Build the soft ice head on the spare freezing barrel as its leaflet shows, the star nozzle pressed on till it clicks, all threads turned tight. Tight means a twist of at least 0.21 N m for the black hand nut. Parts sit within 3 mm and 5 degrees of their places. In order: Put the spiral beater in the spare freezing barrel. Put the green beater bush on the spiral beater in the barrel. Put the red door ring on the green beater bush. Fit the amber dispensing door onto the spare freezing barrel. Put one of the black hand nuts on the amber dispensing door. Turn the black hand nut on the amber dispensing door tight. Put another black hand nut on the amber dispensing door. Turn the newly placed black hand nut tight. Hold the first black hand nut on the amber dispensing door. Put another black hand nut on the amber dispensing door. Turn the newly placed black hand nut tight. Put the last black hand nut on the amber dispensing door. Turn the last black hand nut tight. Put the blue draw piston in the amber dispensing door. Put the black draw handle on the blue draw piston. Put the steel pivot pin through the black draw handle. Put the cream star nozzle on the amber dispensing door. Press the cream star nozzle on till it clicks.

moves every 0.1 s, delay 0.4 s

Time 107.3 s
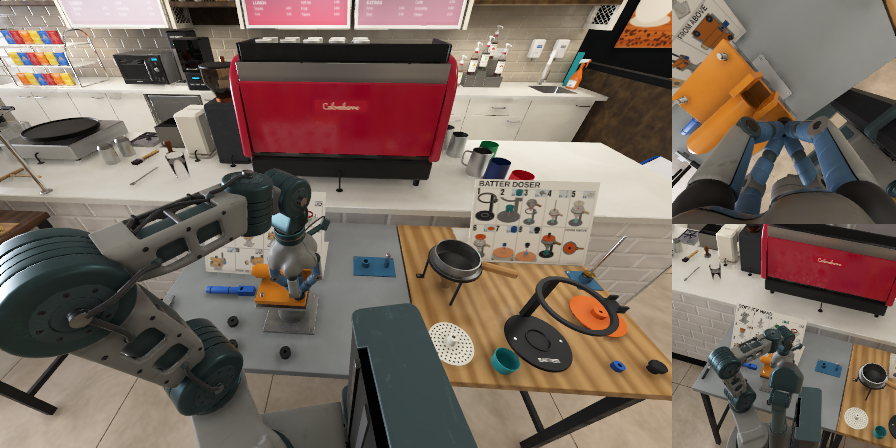C540 R477626345500600500512500401006t500488658i513500658m500513658r488500658e432552289 E402539

R500500500500446500500
R500500500500446500500
R500500500500446500500
R500501500500446500500
R500500500500446500500e507503496
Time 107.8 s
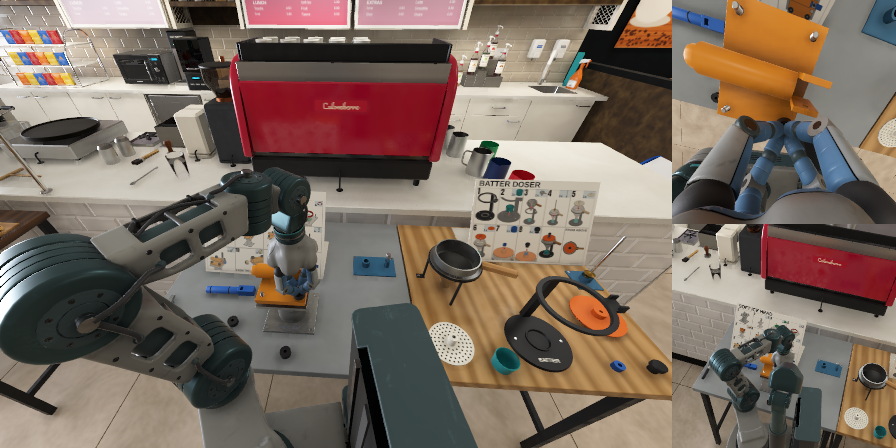C540 R477625345500600500590500456006t500487658i513500658m500513658r488500658e434553288 E402539

R500500500500446500500
R501500500499446500500
R500500500499446500500
R500500500500446501500
R500500499500446501500
